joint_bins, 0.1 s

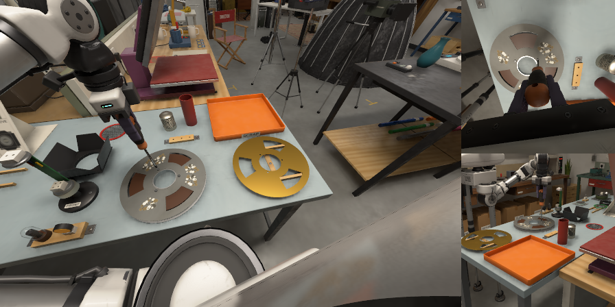R joints -77 114 62 111 57 105 -134, 610 92 191, 1 0 -100, 100 0 1, 31. Torso joints 525. Base. Camera 242 -28 453, 61 -23 -76, -36 -93 0

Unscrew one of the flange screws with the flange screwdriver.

131 123 124 129 131 133 167 50 128 128 128 128
